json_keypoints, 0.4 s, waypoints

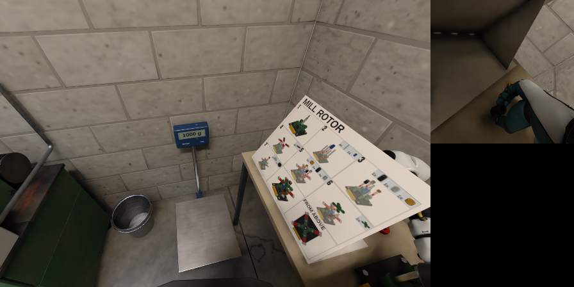R 474 -534 30, 0 0 -100, 87 49 0, 17, tips 15 31 124, 24 64 125, 7 62 125, -10 41 60, -21 40 54. Base. Camera 89 -10 622, 74 -3 -67, -4 -100 0
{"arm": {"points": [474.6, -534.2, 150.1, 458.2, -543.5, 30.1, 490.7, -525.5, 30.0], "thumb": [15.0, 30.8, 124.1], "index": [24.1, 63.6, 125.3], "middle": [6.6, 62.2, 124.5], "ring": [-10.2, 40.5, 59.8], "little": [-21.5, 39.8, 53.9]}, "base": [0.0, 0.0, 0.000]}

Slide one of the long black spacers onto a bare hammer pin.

{"arm": {"points": [474.9, -533.7, 191.1, 465.2, -538.9, 71.0, 484.6, -527.9, 71.1], "thumb": [15.9, 36.7, 123.0], "index": [23.1, 59.1, 124.3], "middle": [6.5, 60.0, 123.6], "ring": [-10.2, 41.9, 57.5], "little": [-21.2, 40.2, 53.2]}, "base": [0.1, 0.1, 0.001]}
